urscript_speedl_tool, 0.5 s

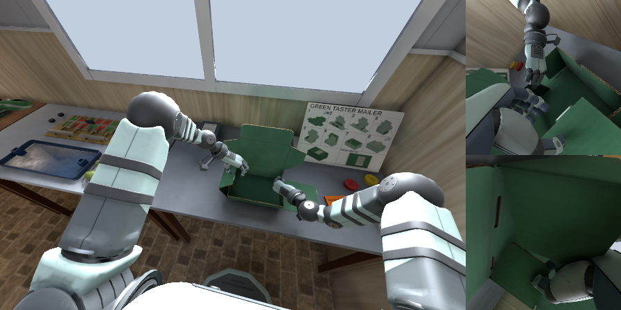R 217 634 396, 27 41 87, -96 1 30, 0, tips 14 39 102, 13 47 105, 6 38 52, -8 36 47. L 9 567 390, 6 100 2, -99 5 14, 39, tips 12 -20 103, 18 -69 105, 3 -74 105, -10 -71 102. Base. Camera 696, 0 76 65, 100 0 0

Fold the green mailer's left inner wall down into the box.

speedl(in_tool([0.000, 0.000, 0.001, 0.00, 0.00, 0.00]), a=5) # right
rq_move(254) # right
set_thumb([0.000, 0.000, 0.000]) # right
set_index([0.000, 0.000, 0.000]) # right
set_middle([0.000, 0.000, 0.000]) # right
set_ring([0.000, 0.000, 0.000]) # right
speedl(in_tool([0.022, -0.015, -0.033, 0.12, -0.11, -0.33]), a=5) # left
rq_move(102) # left
set_thumb([-0.001, 0.022, 0.002]) # left
set_index([0.000, -0.007, 0.000]) # left
set_middle([0.000, 0.003, 0.000]) # left
set_ring([0.000, 0.000, 0.000]) # left
set_base([0.000, 0.000, 0.000])
